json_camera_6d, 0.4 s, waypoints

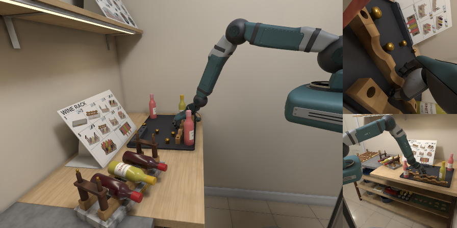R 66 84 1063, 12 72 68, -98 -2 19, 36, tips 15 21 125, 21 72 125, 4 72 125. Base. Camera 462, -4 -94 -34
{"arm": {"position": [0.066, 0.084, 1.063], "rotation": [-0.149, 0.695, -0.703, -0.981, -0.017, 0.191], "gripper": 0.036, "thumb": [0.015, 0.021, 0.125], "index": [0.021, 0.072, 0.125], "middle": [0.004, 0.072, 0.125]}, "base": [0.000, 0.000, 0.000]}

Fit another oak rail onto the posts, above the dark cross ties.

{"arm": {"position": [0.066, 0.084, 1.063], "rotation": [-0.150, 0.696, -0.702, -0.981, -0.018, 0.191], "gripper": 0.021, "thumb": [0.015, 0.033, 0.125], "index": [0.021, 0.061, 0.125], "middle": [0.004, 0.061, 0.125]}, "base": [0.000, 0.000, 0.000]}
